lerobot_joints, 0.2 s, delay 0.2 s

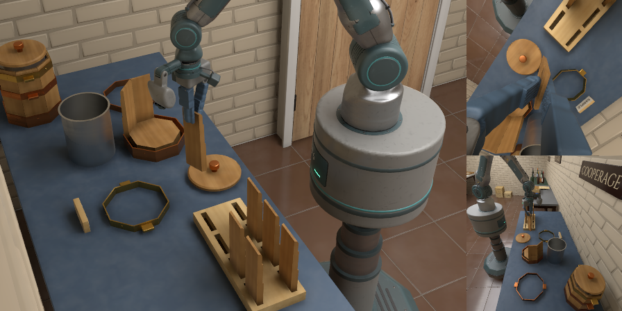R joints 5 23 116 1 40 43, 503 -41 262, 0 1 -100, 76 64 1, 8. Torso joints 266. Base. Camera 607 1327 1247, -12 -77 -63, -99 16 -1
{"j1.pos": 5.4, "j2.pos": 23.1, "j3.pos": 116.1, "j4.pos": 1.3, "j5.pos": 40.4, "j6.pos": 43.5, "grip.pos": 9, "t1.pos": 265.7, "forward.pos": 0.0, "left.pos": 0.0, "turn_left.pos": 0.0}

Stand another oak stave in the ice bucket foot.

{"j1.pos": 18.2, "j2.pos": 26.6, "j3.pos": 109.9, "j4.pos": 0.7, "j5.pos": 43.1, "j6.pos": 19.0, "grip.pos": 0, "t1.pos": 265.7, "forward.pos": 0.0, "left.pos": -0.2, "turn_left.pos": 0.0}
